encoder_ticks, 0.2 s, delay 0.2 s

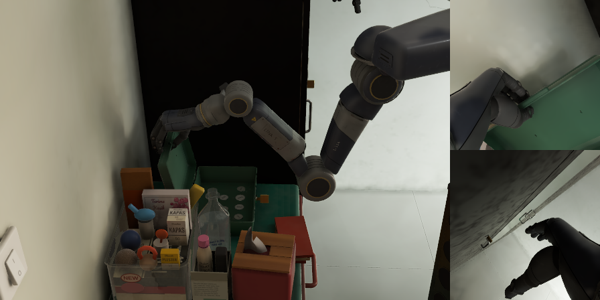R joints -6 111 -61 74 63 -115 70, 459 78 428, 0 0 -100, 100 0 0, 96, tips 15 -12 123, 21 106 124, 4 106 125, -13 107 122, -28 104 102. L joints 75 30 -2 107 8 -77 -5, 272 684 205, 18 37 -91, -40 -82 -41, 2, tips 15 -38 124, 20 -55 125, 4 -55 126, -13 -59 121, -28 -54 109. Torso joints 663. Camera -1004 970 984, 81 -28 -52, -35 -94 -4
1978,3310,1354,2895,2770,734,2840,96,15,-12,123,21,106,124,4,106,125,-13,107,122,-28,104,102,2899,2394,2022,3268,2143,1177,1990,2,15,-38,124,20,-55,125,4,-55,126,-13,-59,121,-28,-54,109,663

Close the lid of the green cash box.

1978,3309,1354,2896,2770,734,2841,96,15,-12,123,21,106,124,4,106,125,-13,107,122,-28,104,102,2903,2305,2030,3343,2155,1269,1978,0,17,-53,118,20,-47,121,5,-48,123,-13,-57,120,-27,-53,109,663
